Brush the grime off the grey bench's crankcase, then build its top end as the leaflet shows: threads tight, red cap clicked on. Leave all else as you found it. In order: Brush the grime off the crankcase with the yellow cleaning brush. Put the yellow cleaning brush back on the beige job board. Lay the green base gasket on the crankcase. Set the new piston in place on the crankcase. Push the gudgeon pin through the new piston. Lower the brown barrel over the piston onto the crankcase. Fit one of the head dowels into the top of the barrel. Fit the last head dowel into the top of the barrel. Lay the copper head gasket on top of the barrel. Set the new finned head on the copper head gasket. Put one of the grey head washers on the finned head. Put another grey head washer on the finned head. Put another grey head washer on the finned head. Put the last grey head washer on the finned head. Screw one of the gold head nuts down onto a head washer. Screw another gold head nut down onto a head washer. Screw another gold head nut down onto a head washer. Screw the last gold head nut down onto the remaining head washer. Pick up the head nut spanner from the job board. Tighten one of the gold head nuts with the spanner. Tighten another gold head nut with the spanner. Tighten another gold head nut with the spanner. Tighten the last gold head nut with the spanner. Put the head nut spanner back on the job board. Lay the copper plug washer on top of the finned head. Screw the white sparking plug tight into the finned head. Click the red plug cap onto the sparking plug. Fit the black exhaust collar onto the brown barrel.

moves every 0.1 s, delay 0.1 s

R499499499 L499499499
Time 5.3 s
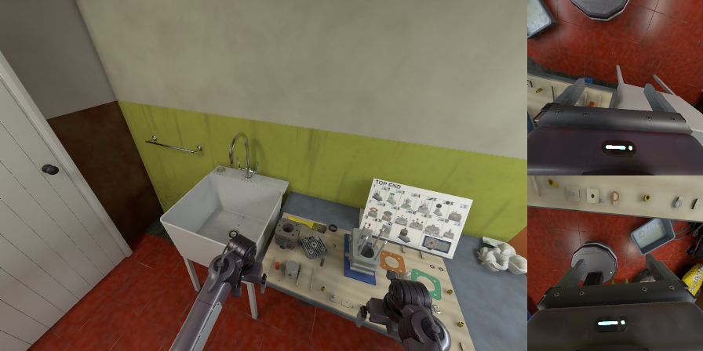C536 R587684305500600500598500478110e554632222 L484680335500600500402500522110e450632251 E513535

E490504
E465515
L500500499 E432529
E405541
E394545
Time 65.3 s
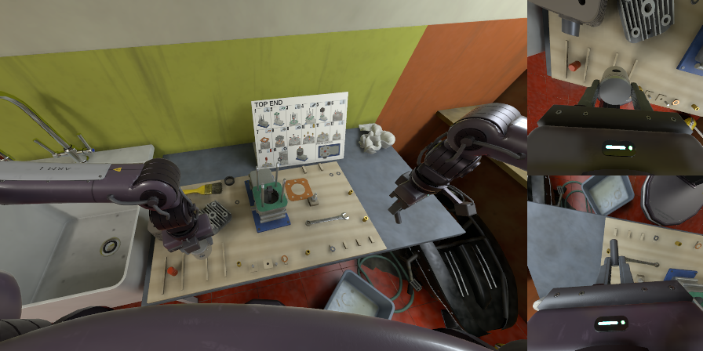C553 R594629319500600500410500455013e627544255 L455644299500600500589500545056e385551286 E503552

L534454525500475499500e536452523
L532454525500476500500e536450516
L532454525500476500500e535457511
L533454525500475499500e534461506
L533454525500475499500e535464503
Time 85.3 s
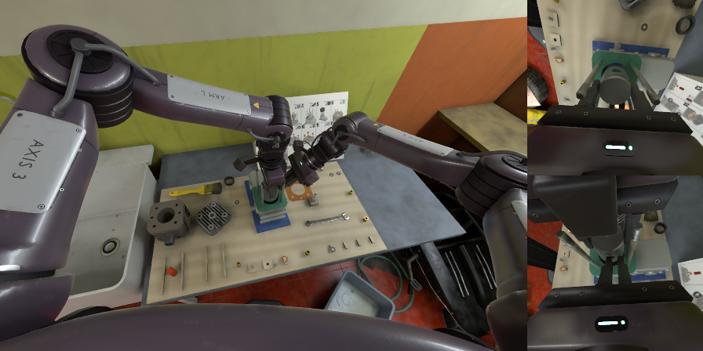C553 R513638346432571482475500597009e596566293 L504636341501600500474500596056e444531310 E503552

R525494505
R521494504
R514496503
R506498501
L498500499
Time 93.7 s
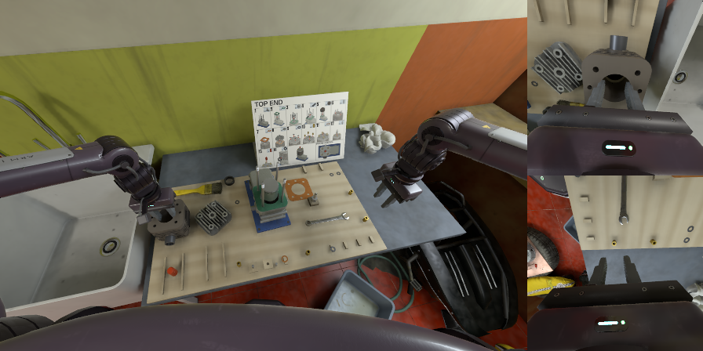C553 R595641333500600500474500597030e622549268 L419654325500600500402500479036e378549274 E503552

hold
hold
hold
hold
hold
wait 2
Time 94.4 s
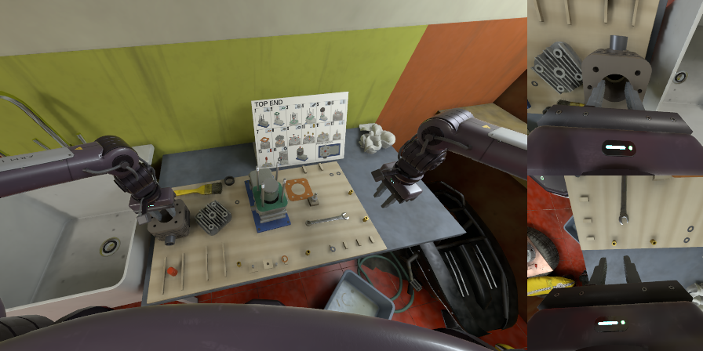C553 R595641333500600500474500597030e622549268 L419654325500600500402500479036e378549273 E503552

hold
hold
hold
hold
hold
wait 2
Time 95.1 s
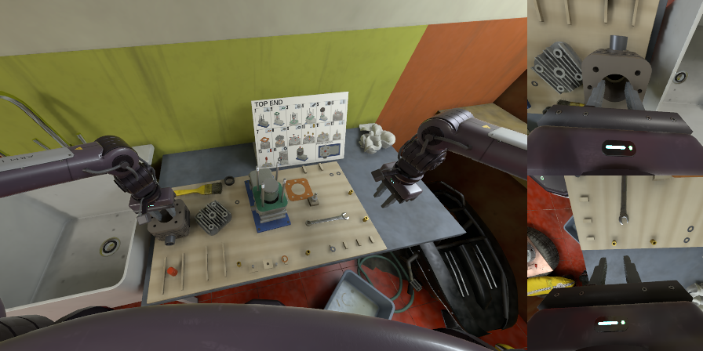C553 R595641333500600500474500597030e622549268 L419654325500600500402500479036e378549273 E503552

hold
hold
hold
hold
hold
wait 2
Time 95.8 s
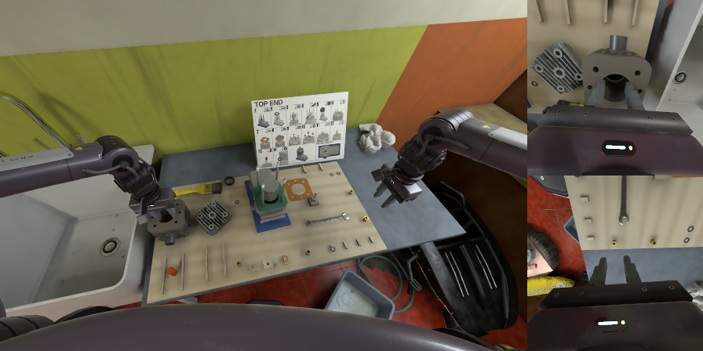C553 R595641333500600500474500597030e622549268 L419654325500600500402500479036e378549273 E503552

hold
L500493499
L500485499
L502471501500502500500
L506461501501507500500
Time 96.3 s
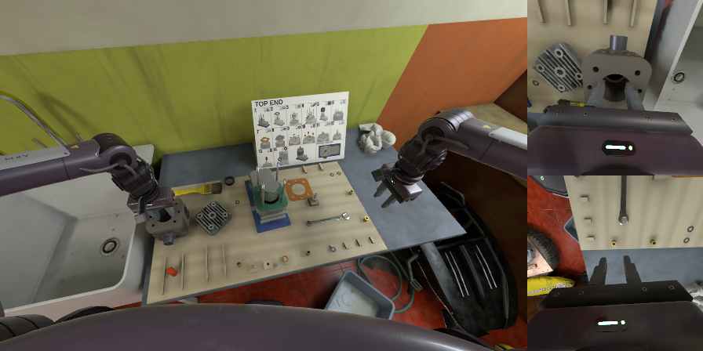C553 R595641333500600499474501597030e622549268 L419648324500600499402500481036e377548271 E503552

L513462501501522500500
L518467502500537500500
L521470503500544500500e508487513
L522471504500545499500e509484513
L522471502500545500500e512479514
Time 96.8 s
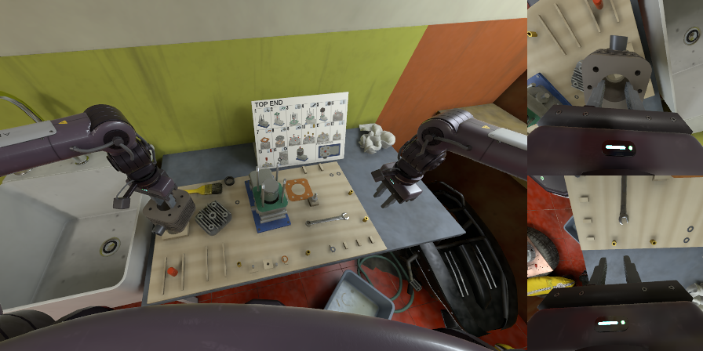C553 R595642333500600500474500597030e622550268 L427634326500600500407500538036e378545274 E503552

L522470501500545500500e512478513
L522470502501545500500e513480513
L522471503501545500500e515475512
L521471503500545500500e517472511
L521470503500545500500e517476510
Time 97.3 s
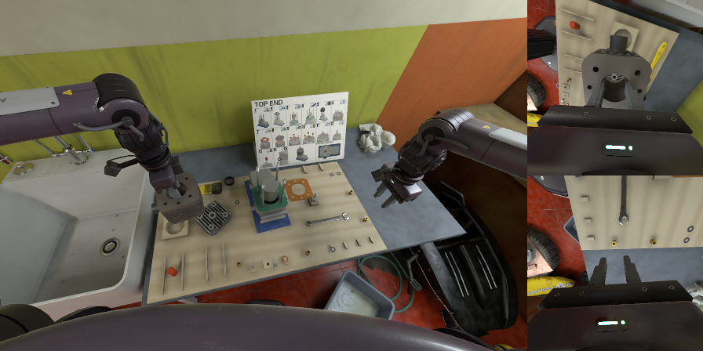C553 R595642333500600500474500597030e622549268 L439620328500600500470500596036e385533280 E503552

L521471502500545500500e517478509
L522471502500545499500e520471506
L521470502500545499500e521472505
L521470502501545500500e520478505
L521471502501545500500e520480505
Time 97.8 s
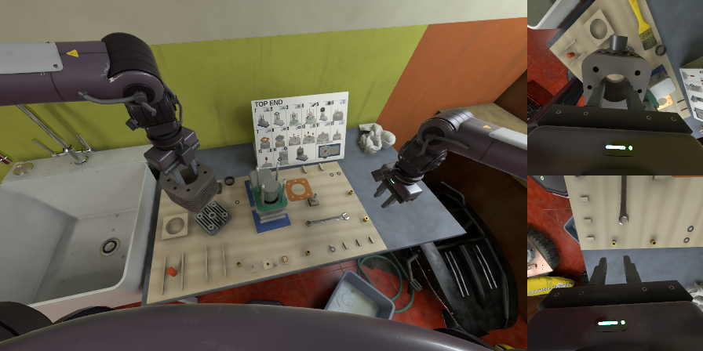C553 R595641333500600500474500597030e622549268 L451604330500600499562501578036e396516284 E503552

L521471503501545500500e521480504
L521471503500545500500e522479503
L521472502500545500500
L521474502501545499500
L522478502501545499500
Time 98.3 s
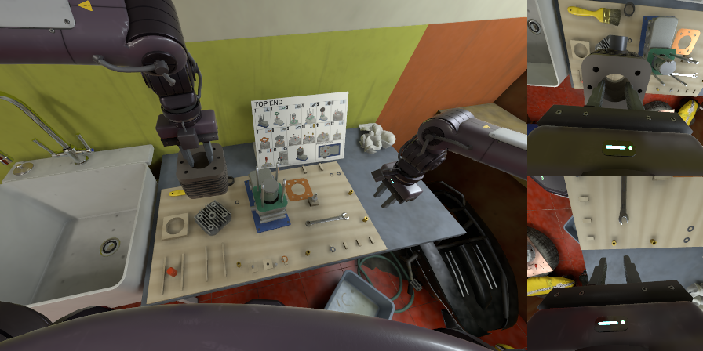C553 R595642333500600500474500597030e622549268 L462592332499600499599501510036e405508285 E503552

L523482503500545500500e527484503
L525486503500545500500e529484503
L526492503501544500500e528488504
L527496503501544500500e527494507
L525500503500542500500
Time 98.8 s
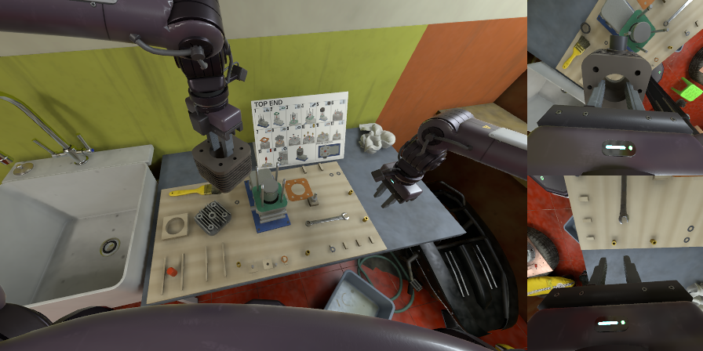C553 R595642333500600500474500597030e621549268 L478586334499600500565501424036e420500287 E503552

L523502503500537499500
L516502501500526499500
L509499500500516500500
L503497499500507500500
hold
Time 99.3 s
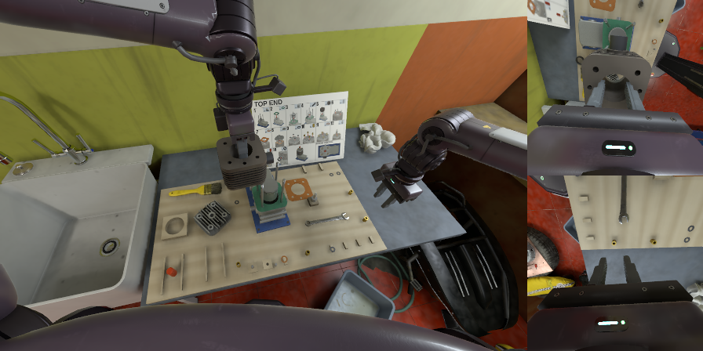C553 R594642333500600500474500597030e621549268 L486589336499600499526500403036e428499289 E503552

hold
L498495498501500500500
hold
L499496498500500500500
L499496498
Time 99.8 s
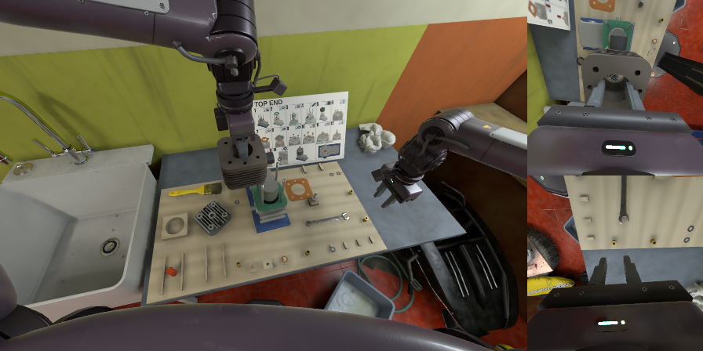C553 R595641333500600500474500597030e622549268 L486589336499600500526500403036e428499289 E503552

hold
hold
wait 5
L505496500
L512496501
L518496503
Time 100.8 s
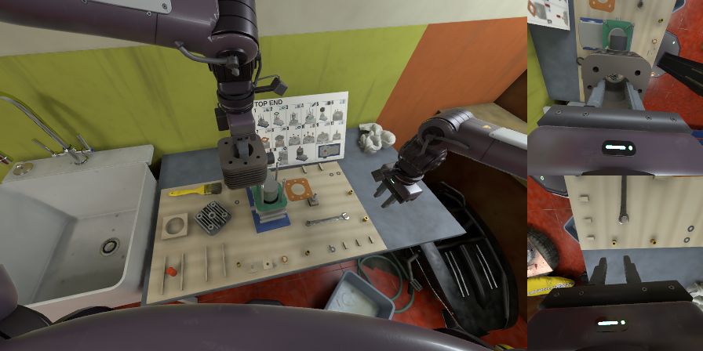C553 R595641333500600500474500597030e622549268 L487589336499600500526500403036e429499289 E503552

L522497504
L524497505501500499500
L523498505
L520502504
L516505503
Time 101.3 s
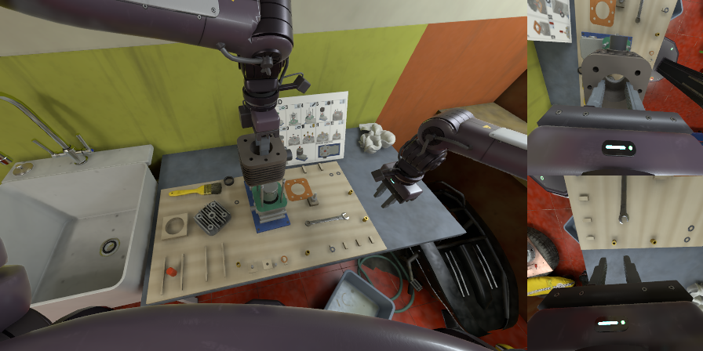C553 R594642333500600500474500597030e621549268 L501590340500600500526500403036e441502294 E503552

L509508501
L501508499
L498503498
hold
L498495498
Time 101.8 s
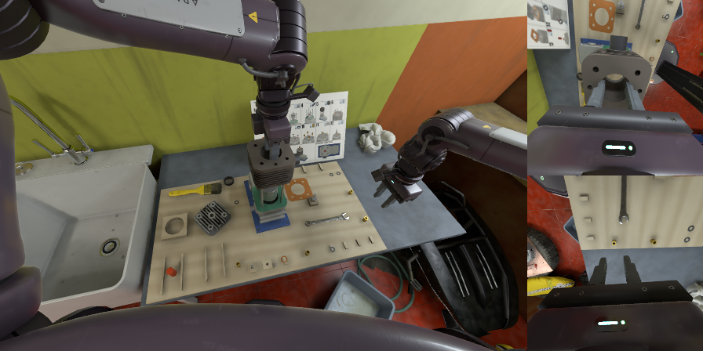C553 R594642333500600500474500597030e621549268 L504595341500600500526500403036e444504296 E503552

hold
hold
hold
hold
hold
L499497498
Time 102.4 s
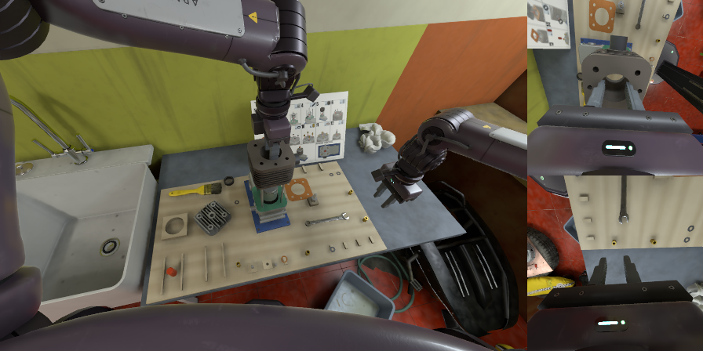C553 R594642333500600500474500597030e621549268 L504595341500600500526500403036e444504296 E503552

L500499498
L500501498
L499501498
L498501498
L498501498
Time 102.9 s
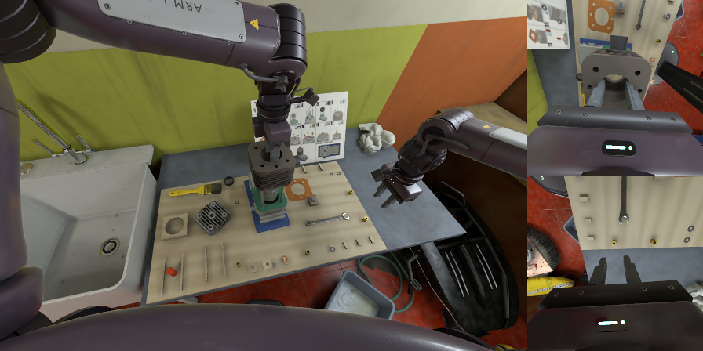C553 R594642333500600500474500597030e621549268 L505598341500600500526500403036e444505296 E503552

L499501498
L499500498
L499500498
L499501498
L499501498
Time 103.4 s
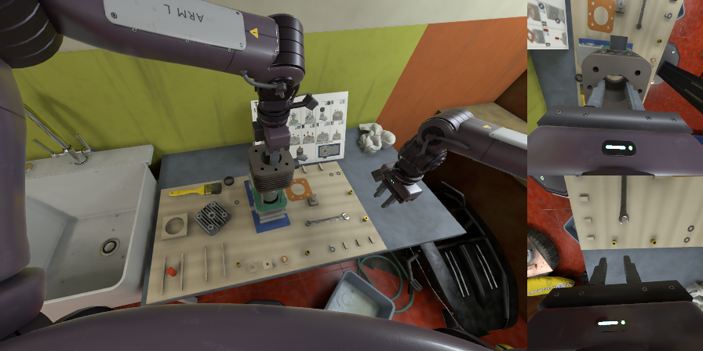C553 R594642333500600500474500597030e621549268 L505601341500600500526500403036e444507298 E503552

L498501498
L498501498
L499500498
L499500498
L499501498
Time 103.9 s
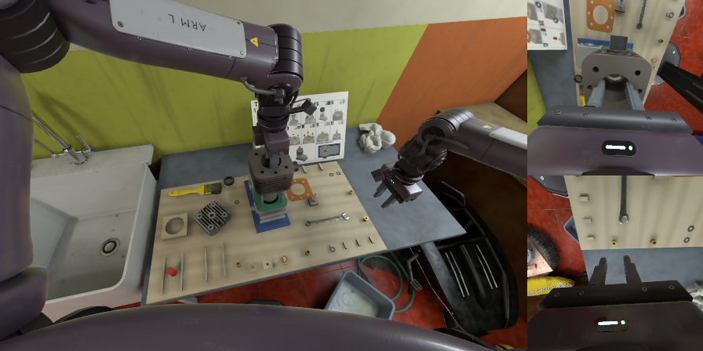C553 R594642333500600500474500597030e621549268 L505604340500600500526500403036e444508299 E503552

L498501498
L499500498
L499501498
L499501498
L498501498
